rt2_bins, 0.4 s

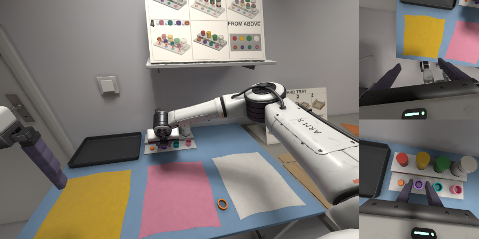R 635 -173 25, 48 -13 -87, -26 -96 0, 43. L 398 189 240, 0 0 -100, 0 -100 0, 128. Base. Head -25 32. Camera 151 -38 490, 77 -36 -53, -42 -91 0

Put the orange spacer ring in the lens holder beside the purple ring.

0 128 128 143 128 128 128 169 128 128 128 128 128 128 0 128 128 128 128 128
